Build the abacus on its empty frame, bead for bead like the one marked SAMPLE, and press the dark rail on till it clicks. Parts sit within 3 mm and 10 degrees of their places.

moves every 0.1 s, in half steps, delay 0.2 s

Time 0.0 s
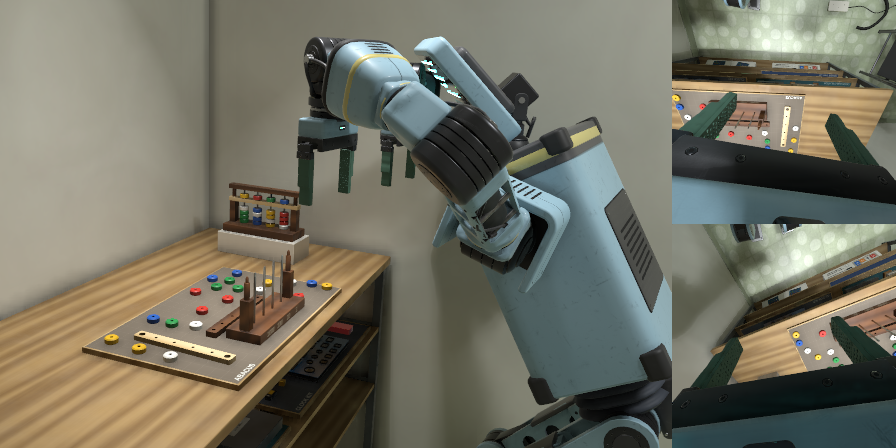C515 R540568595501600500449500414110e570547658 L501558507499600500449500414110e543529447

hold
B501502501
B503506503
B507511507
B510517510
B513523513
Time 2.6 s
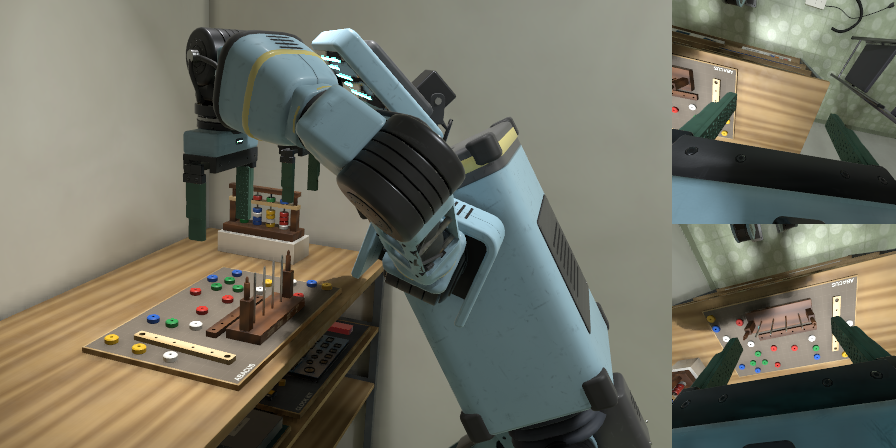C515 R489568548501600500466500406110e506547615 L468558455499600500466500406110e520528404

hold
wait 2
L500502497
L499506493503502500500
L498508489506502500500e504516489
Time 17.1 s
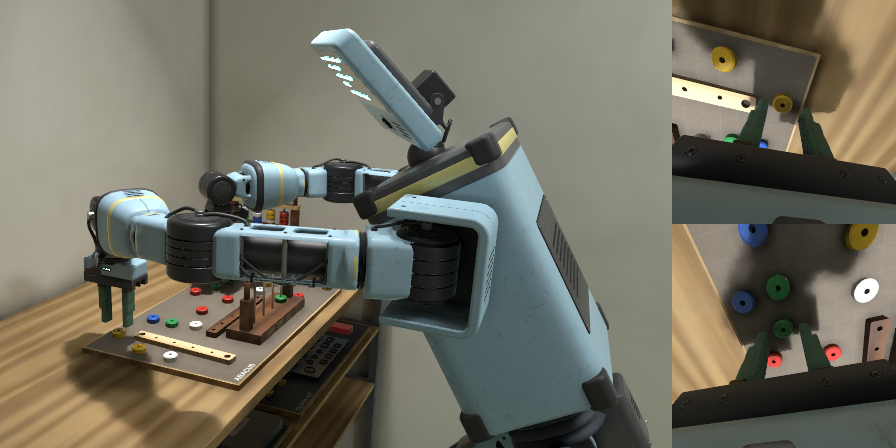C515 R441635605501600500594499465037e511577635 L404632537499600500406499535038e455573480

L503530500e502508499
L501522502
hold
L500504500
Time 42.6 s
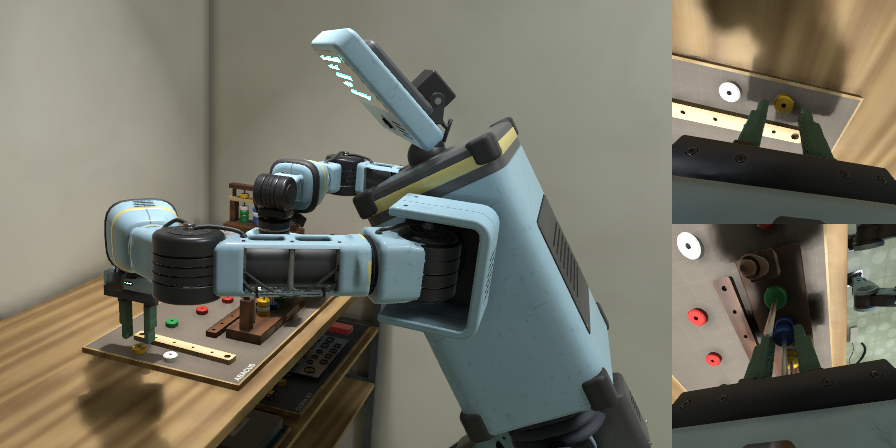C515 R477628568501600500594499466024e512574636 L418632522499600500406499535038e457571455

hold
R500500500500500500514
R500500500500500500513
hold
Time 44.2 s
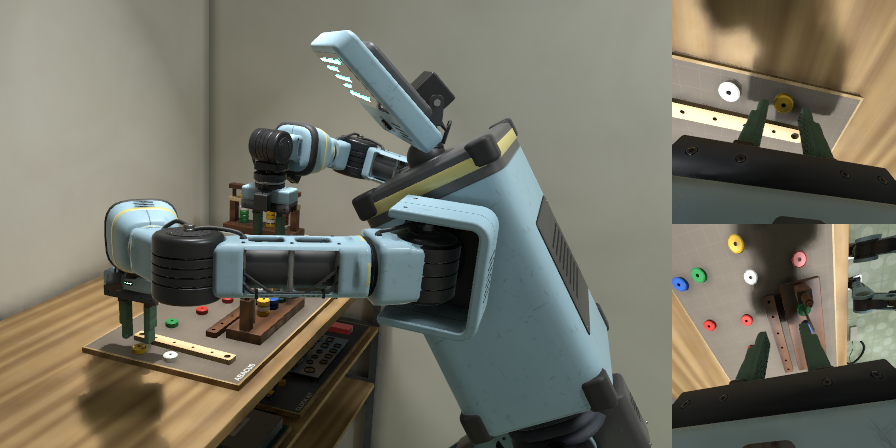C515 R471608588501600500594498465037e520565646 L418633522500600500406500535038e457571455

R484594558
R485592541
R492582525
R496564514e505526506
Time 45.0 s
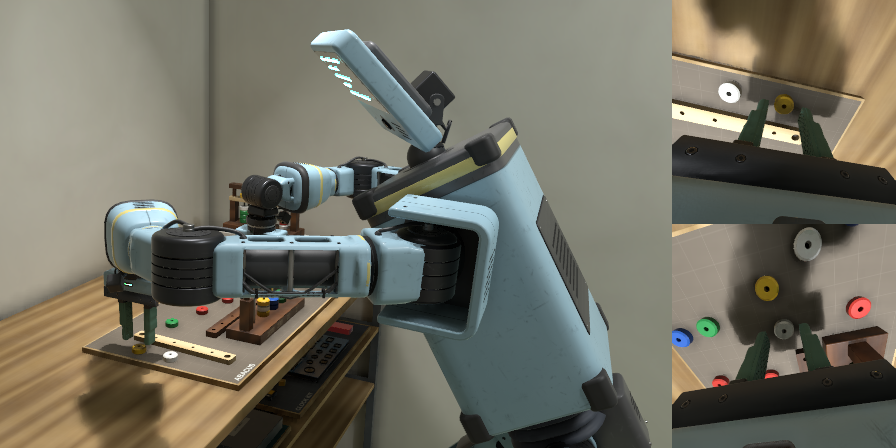C515 R467634602501600500594499466037e525578652 L418632522499600501406499535038e457571455

R500504500
R500512500
R502522499
R502524499
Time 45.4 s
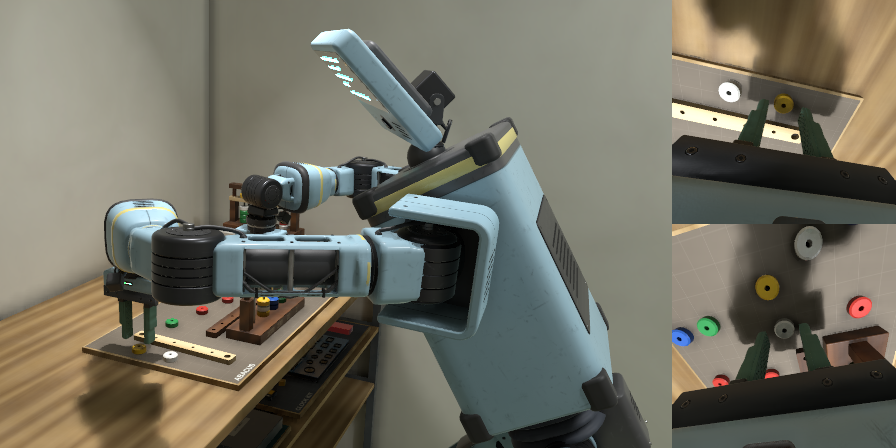C515 R466636602501600500594499466037e525578651 L418632522499600500406499535038e457571455

R500520500
R498512501
hold
hold
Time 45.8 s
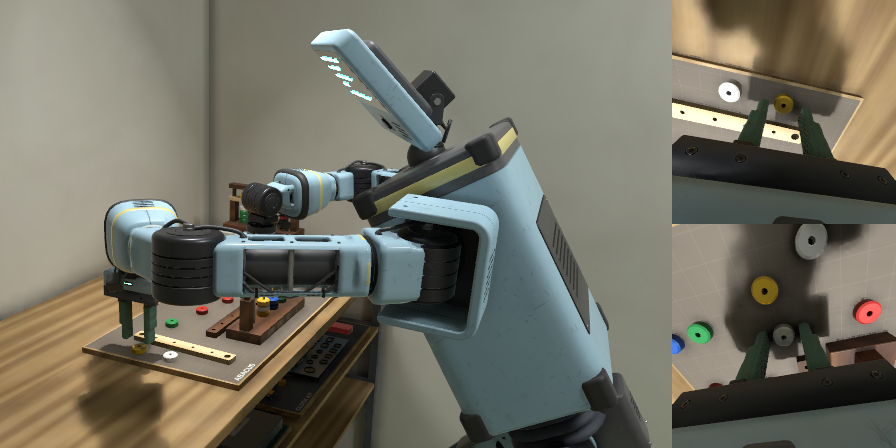C515 R467640602501600500594499466037e525580651 L418632522499600500406499535038e457571455

hold
R502500499500500500462
hold
R500500500
hold
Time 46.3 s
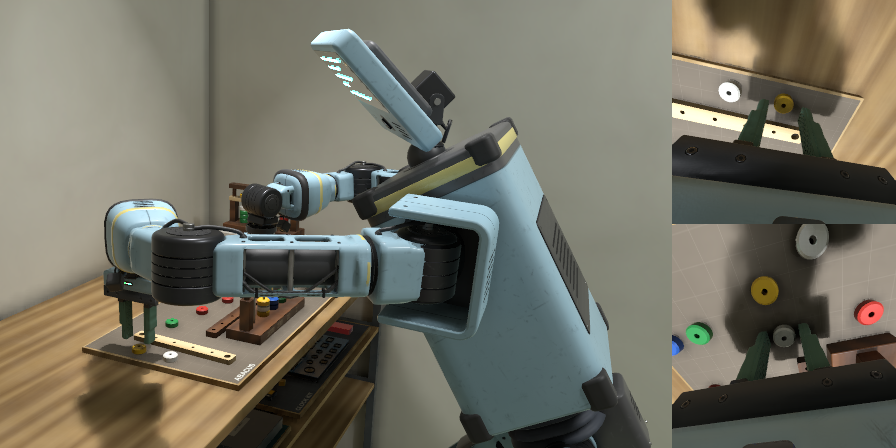C515 R467640602501600500594499466024e525580651 L418632522499600500406499535038e457571455

R499482498
R502450496
R504422486
R508412472e492454494
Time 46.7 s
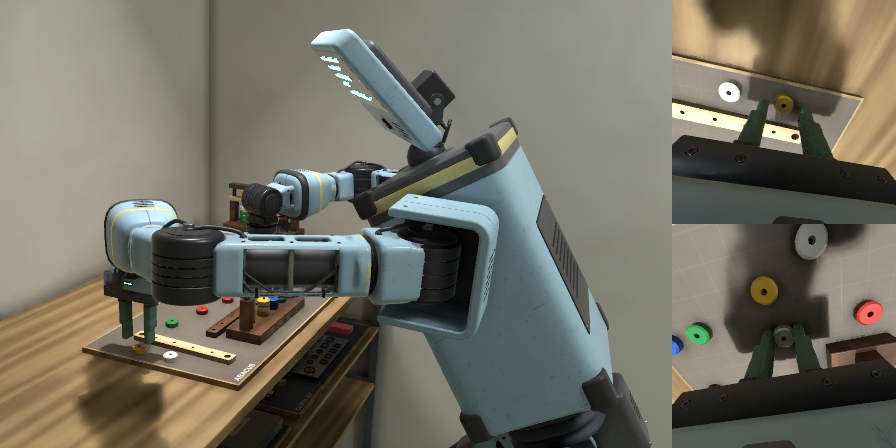C515 R467635601501600500594499466024e525578651 L418632522499600500406499535038e457571455

R513414457e485450486
R517418443
R521428432
R521436426
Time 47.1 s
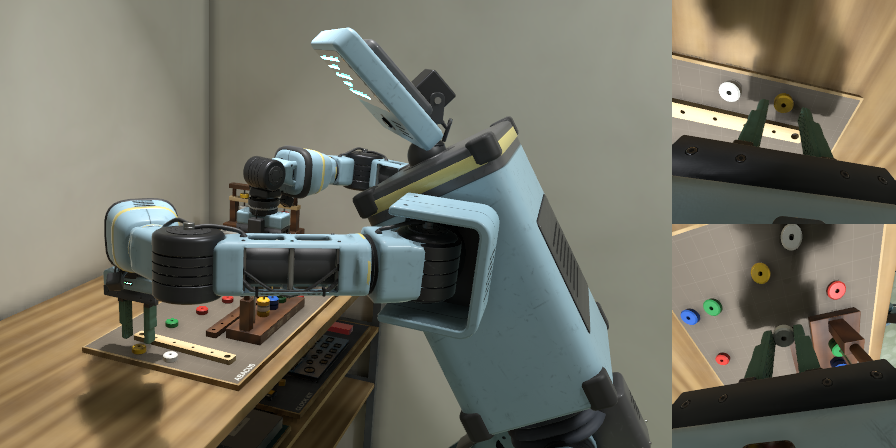C515 R469617593501600500594499466024e522569648 L418632522499600500406499535038e457571455

R523448422
R525458418
R522474424
R517494440
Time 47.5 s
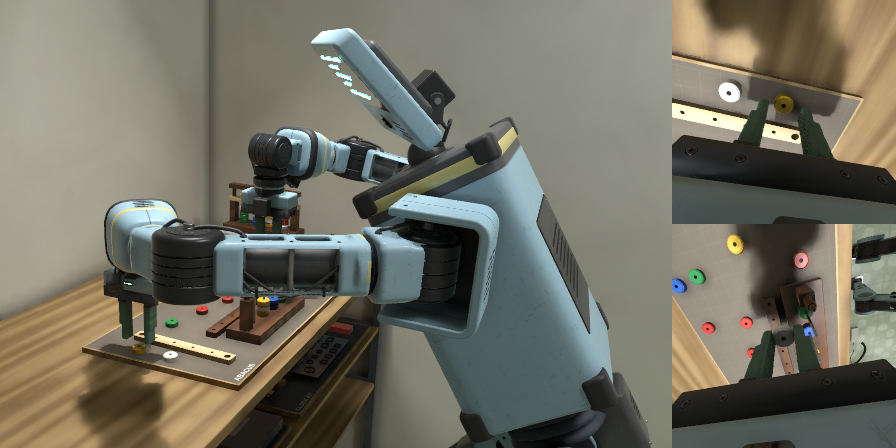C515 R473606579501600500594499465024e515563640 L418632522499600500406499535038e457571455

R513506463e486494478
R505506485
R500500497
hold
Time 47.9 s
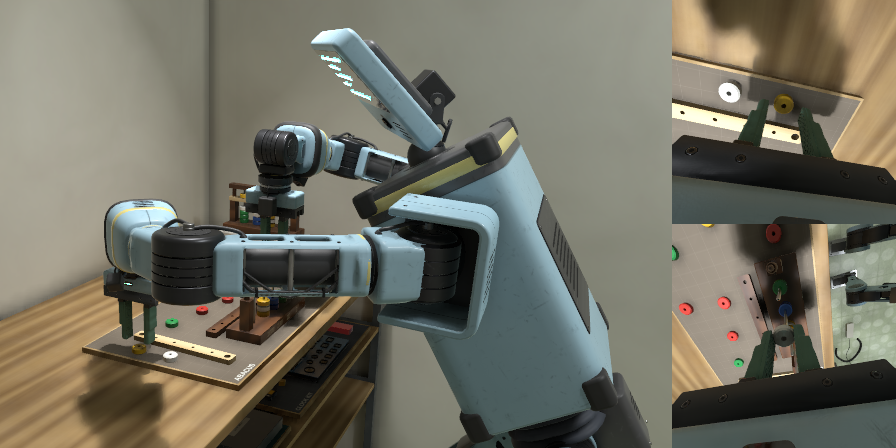C515 R477604568501600500594499466024e512561635 L418632522499600500406499535038e457571455

hold
R499506498 L500512500
R499514498 L500524500
R498522501 L500528500
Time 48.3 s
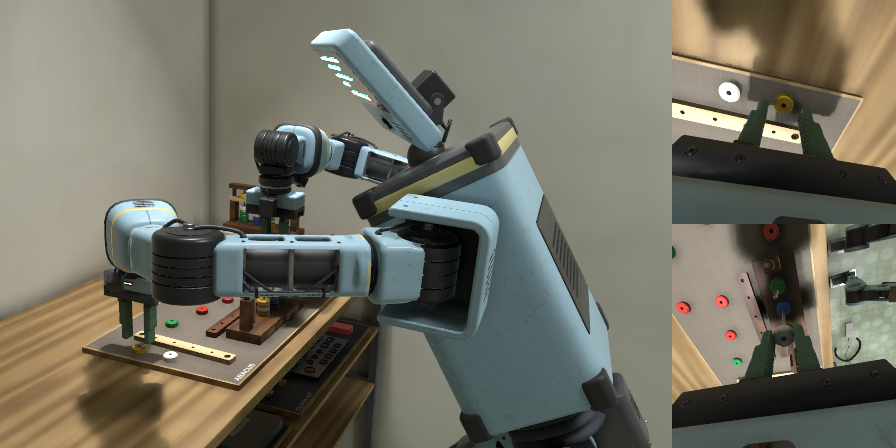C515 R476605568501600500594499466024e512561635 L418633522499600501406499535038e457572455

R498530501498500501500 L500522500
R500550500 L500512500
R500570500
R498580501
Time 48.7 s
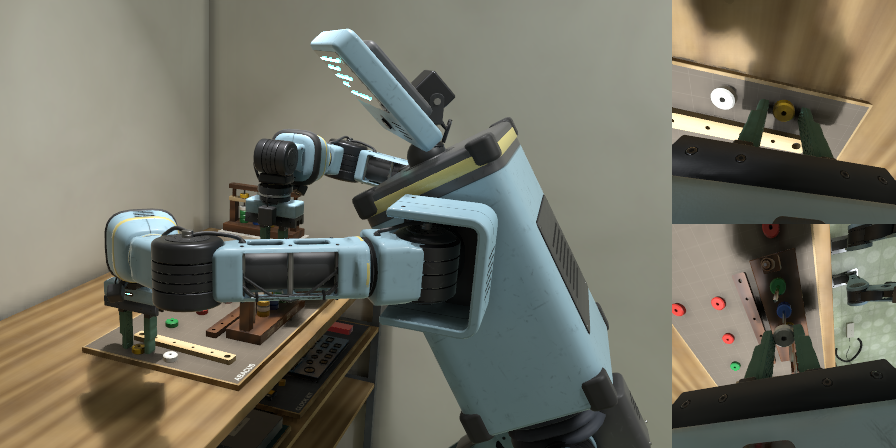C515 R476612567500600499594499465024e512565636 L418637522499600500406499535038e457574455

R498574501e501534504
R500552500
R500528500
R499510498
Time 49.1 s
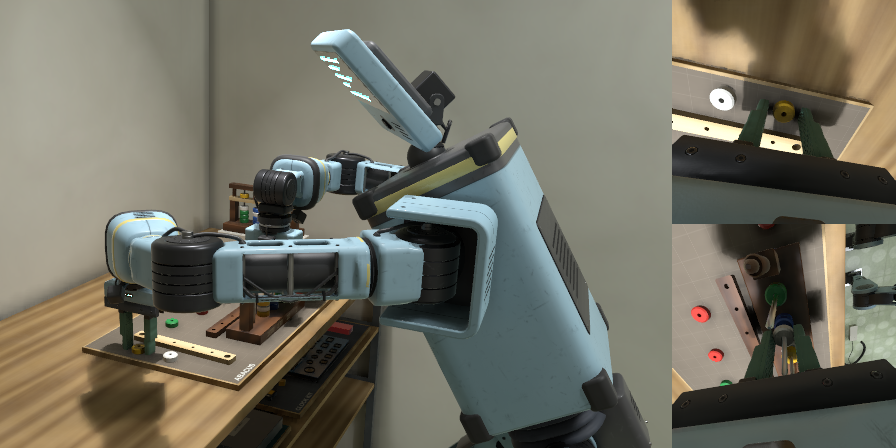C515 R477627567501600499594499466024e512573636 L418638522499600500406499535038e457574455

hold
hold
R500500500500500500515 L500502500500500500462
R500500500500500500514
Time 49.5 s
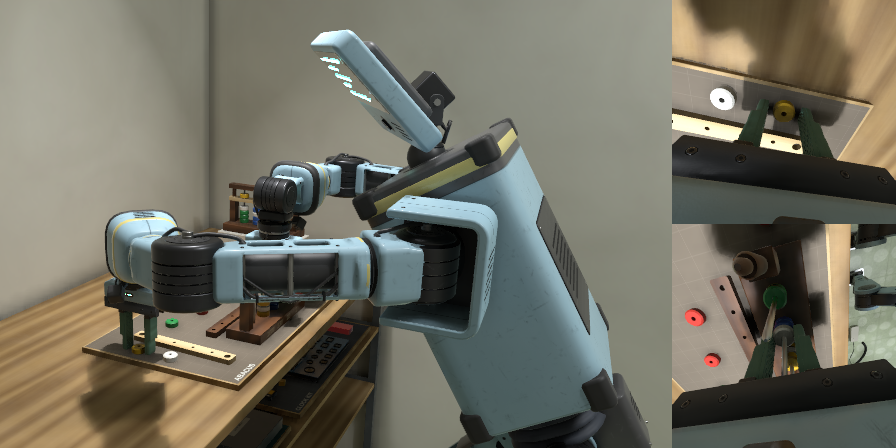C515 R477628567501600499594499466024e512574636 L418637522499600500406499535038e457574455

L500500500
hold
R500496500 L501494502
R502470506 L512468508
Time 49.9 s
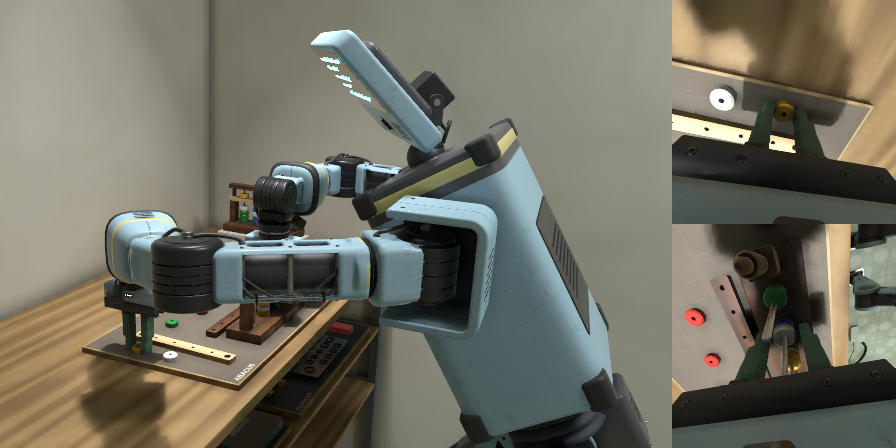C515 R477628567501600499594499466038e512574636 L418637522499600500406499535024e457574455

R506444516500502500500 L527440519e500468503
R518444543500504500500 L550430534e499462508
R530464572500504500500 L572436547e499462517
R534486589500504500500 L581442555
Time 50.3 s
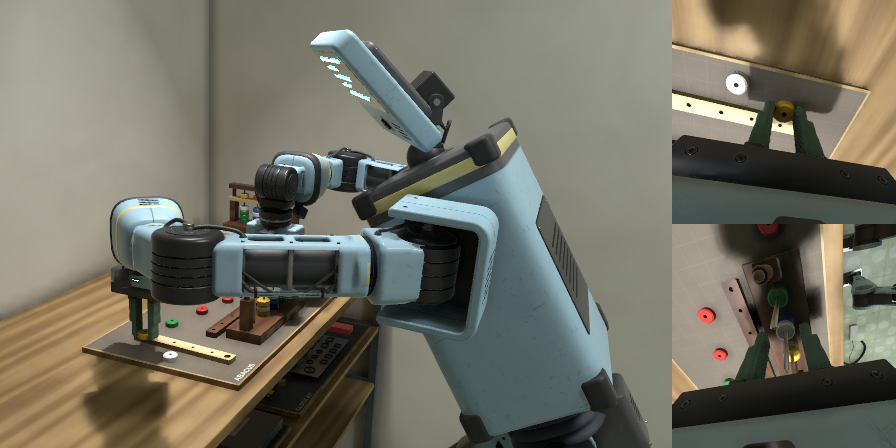C515 R479618574501600499593499464038e514569640 L426626527499600501406499534024e457569455

R534502592500506500500 L583444558
R535516591 L583448558
R534522589502504499500 L583448558
R534530586502506499500 L585450556e500468550
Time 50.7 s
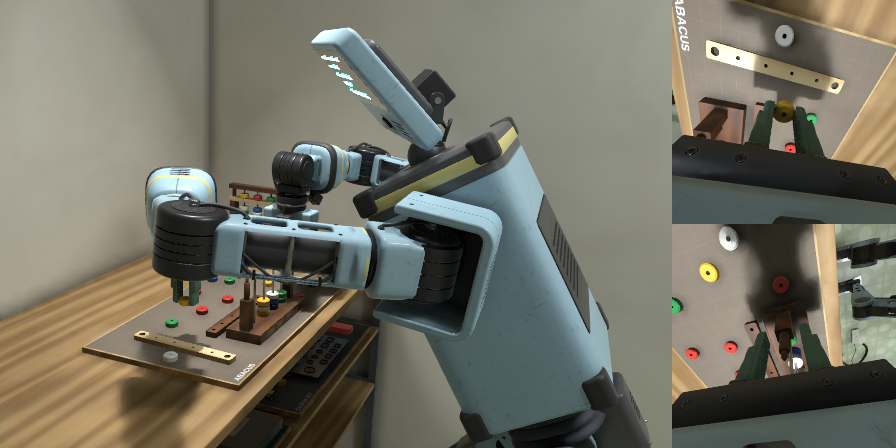C515 R487619593500600499592499461038e529570655 L444614539499600501406499534024e456562462

R533536585500506500500e578514549 L585452556e504464554
R533542582500504500500 L586456558e505466561
R530544575500504500500 L585460559e507472560
R521546556502504499500 L571480550e507480554
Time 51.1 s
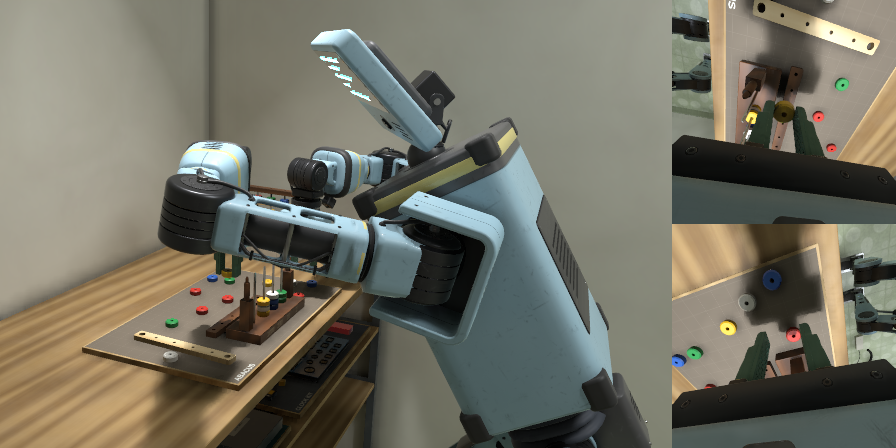C515 R493626609500600499591499458038e546573666 L460605550499600501406499535024e457555473

R511542535 L552494537
R504524517 L528500518
R502508506500502500500
L500500500
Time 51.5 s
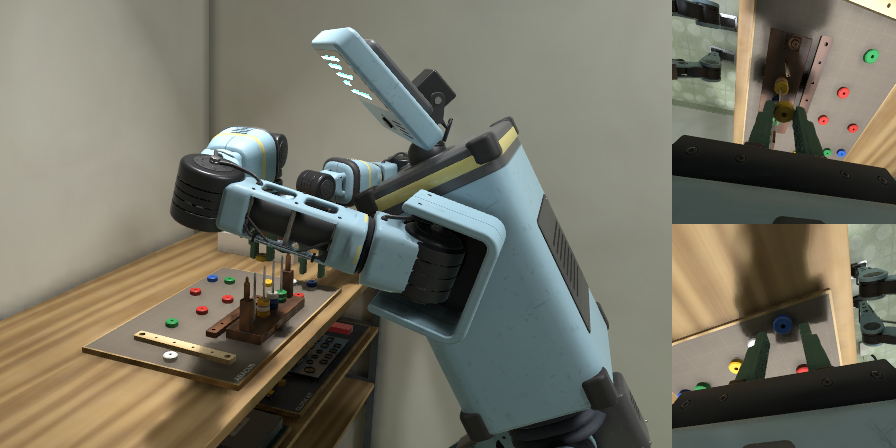C515 R496634618501600500590499456038e554577669 L472602558499600500406499535024e458552482

hold
R499500498
hold
R500506500 L500504500
R500518500 L500510500
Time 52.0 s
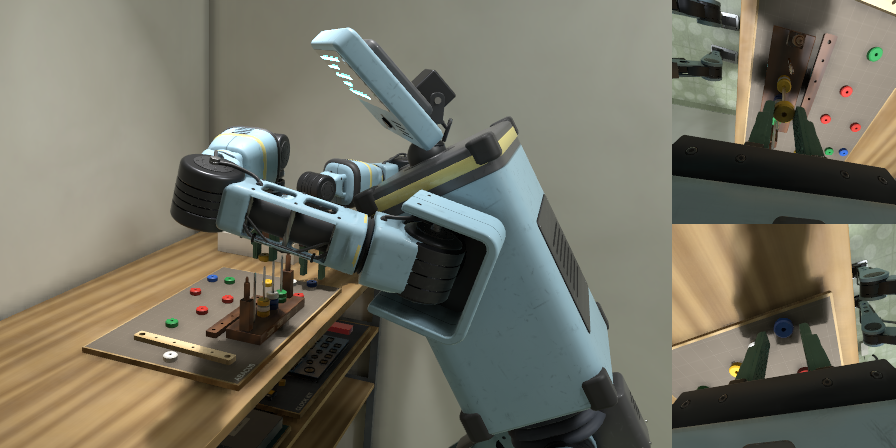C515 R496634618501600499590499456038e554577669 L472602558499600501406499535024e458552482

R498526501 L498518501
R498526501 L498524501
R500518500 L500536500
L500552500
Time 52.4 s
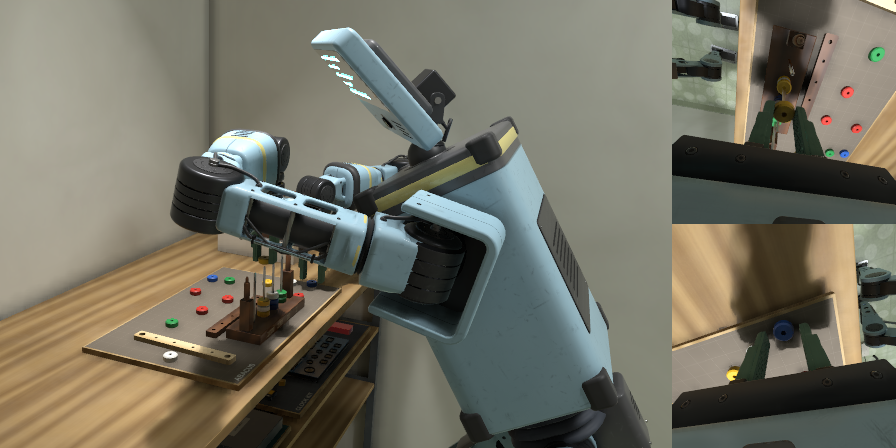C515 R496638618501600499590499456038e554579669 L472606558499600501406499535024e458554482

L497564500
L498566501501500502500
L498554501e497520500
L498534501e498514501
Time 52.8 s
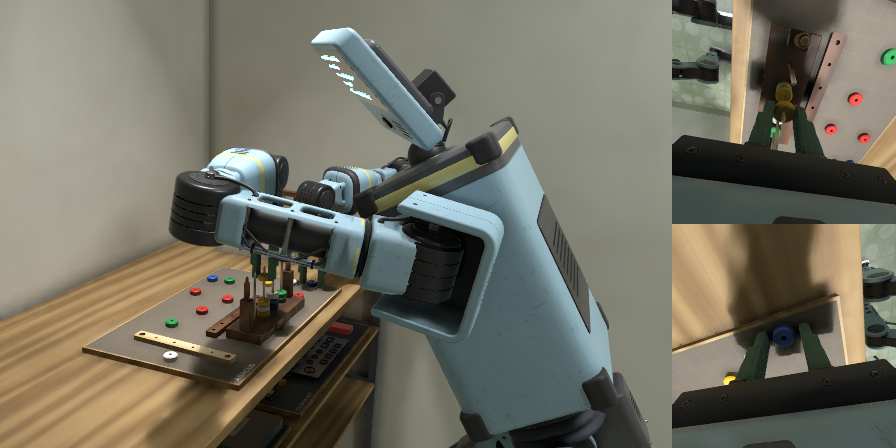C515 R496639618501600499590499456038e554579669 L472616558499600501406499535024e456561482

L498516501e500506503
hold
hold
hold
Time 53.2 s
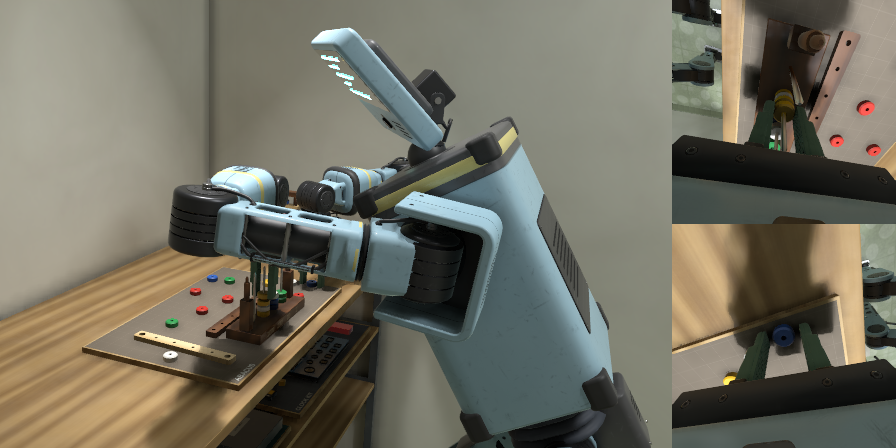C515 R496639618501600499590499456038e554579669 L472623558499600501406499535024e456563483

R500502500500500500462 L498500501500500500515
L498500501500500500514
L500500500
hold
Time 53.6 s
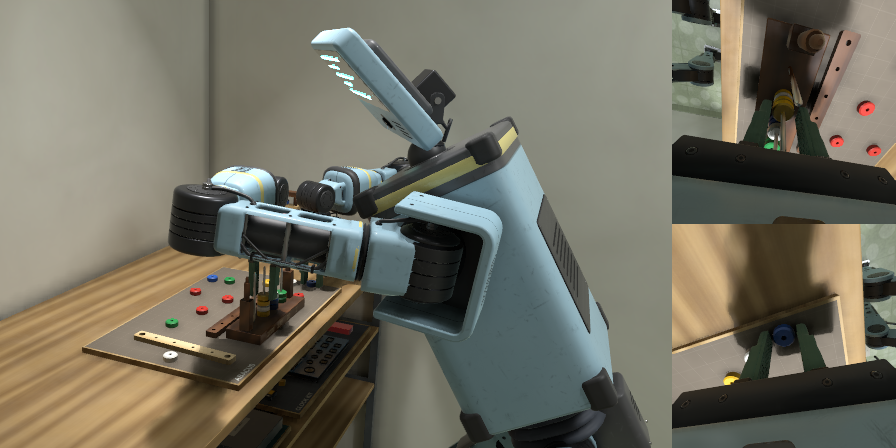C515 R496639618501600499590499456025e554579669 L471623559499600501406499535039e456563483

R497480497 L500478500
R496444493500498500500 L500440500
R493416480500496500500 L496434477
R489404465500496500500e467456489 L489466435
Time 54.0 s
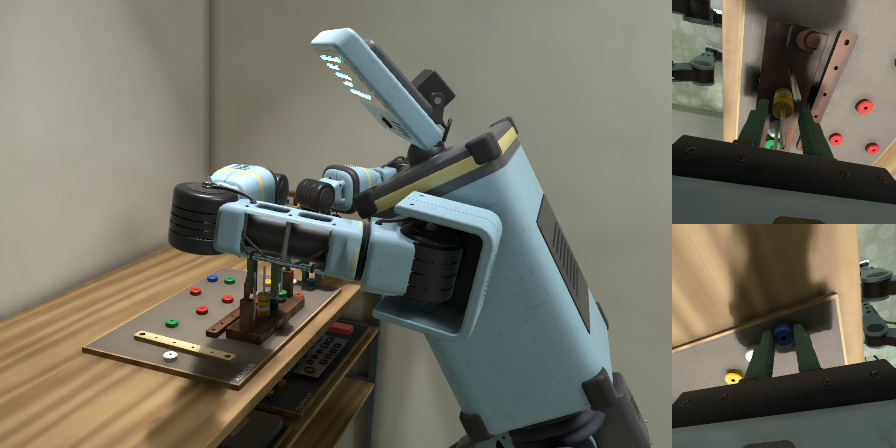C515 R496632617500600499590499456024e553577669 L471615558499600501406498535038e456560482

R481408450500496500500 L478502406
R475416437500496497500 L463518398
R472428424500494497500 L451524403e508514396
R467440415500494500500 L443528406e515512403
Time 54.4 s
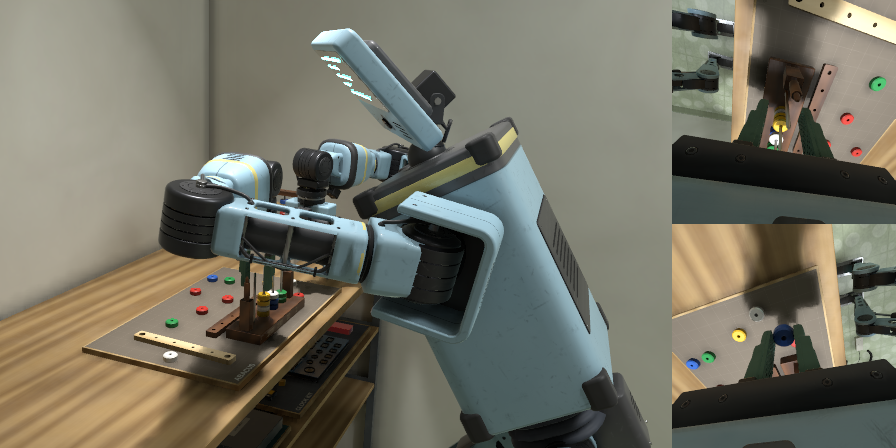C515 R492615607501600499591499459024e543569664 L467614542499600501406498535038e456561465

R465452409 L436532413499500498500
R465466404500496500500 L428538419
R461474402500494500500e425476427 L420538431
R462486401500494500500e432480424 L414544445
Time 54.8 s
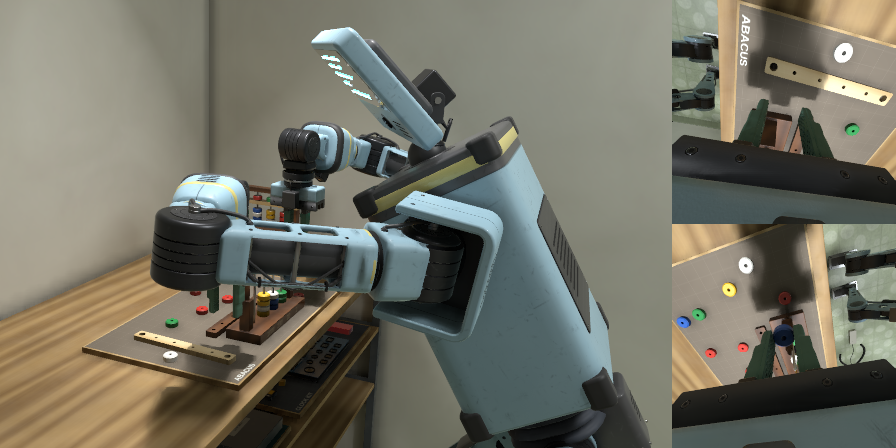C515 R484604588501600500592499462024e526562651 L453621523500600501406499535038e460565445

R467498412498496501500e443486427 L419544467
R473512431 L433542489
R483514459498498501500 L457528505
R494508484 L482514507
